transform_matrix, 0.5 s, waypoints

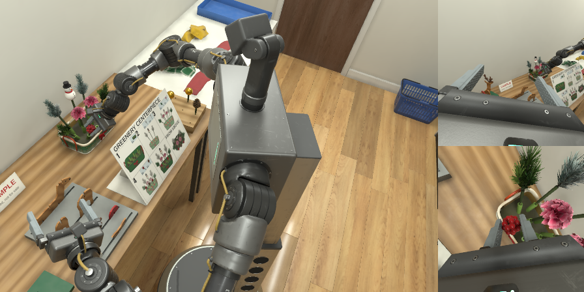R 598 -400 138, 59 -1 -81, 61 -66 45, 36. L 513 246 513, 57 -82 -7, -79 -53 -30, 110. Base. Camera 262 736 1295, -13 -68 -72, -99 5 14
right matrix: 0.531 0.606 0.593 0.598 0.755 -0.656 -0.006 -0.400 0.385 0.451 -0.805 0.138; gripper: 0.036
left matrix: -0.210 -0.792 0.572 0.513 -0.228 -0.530 -0.817 0.246 0.951 -0.303 -0.070 0.513; gripper: 0.110
base: 0.000 0.000 0.000

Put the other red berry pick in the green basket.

right matrix: 0.530 0.606 0.593 0.600 0.755 -0.655 -0.006 -0.402 0.385 0.451 -0.805 0.133; gripper: 0.032
base: 0.000 0.000 -0.001
